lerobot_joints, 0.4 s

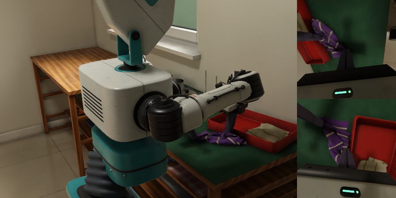R joints 95 -2 -111 56 -66 66 -48, 541 66 33, -1 20 -98, 98 18 3, 2. L joints 87 42 -104 134 51 -83 8, 408 138 26, 44 0 -90, -90 0 -44, 1. Torso joints 311. Base. Camera -364 -935 702, 44 83 -35, 87 -48 -5
{"right_j1.pos": 95.1, "right_j2.pos": -1.7, "right_j3.pos": -111.1, "right_j4.pos": 56.0, "right_j5.pos": -65.8, "right_j6.pos": 66.4, "right_j7.pos": -48.2, "right_grip.pos": 1, "left_j1.pos": 86.7, "left_j2.pos": 41.5, "left_j3.pos": -104.2, "left_j4.pos": 133.7, "left_j5.pos": 50.7, "left_j6.pos": -82.7, "left_j7.pos": 7.9, "left_grip.pos": 1, "t1.pos": 310.5, "forward.pos": 0.0, "left.pos": 0.0, "turn_left.pos": 0.0}

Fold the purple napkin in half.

{"right_j1.pos": 95.1, "right_j2.pos": -1.7, "right_j3.pos": -111.1, "right_j4.pos": 55.9, "right_j5.pos": -65.9, "right_j6.pos": 66.2, "right_j7.pos": -48.3, "right_grip.pos": 1, "left_j1.pos": 86.8, "left_j2.pos": 41.7, "left_j3.pos": -103.8, "left_j4.pos": 133.6, "left_j5.pos": 52.9, "left_j6.pos": -82.6, "left_j7.pos": 7.2, "left_grip.pos": 0, "t1.pos": 310.5, "forward.pos": 0.0, "left.pos": -0.1, "turn_left.pos": 0.0}
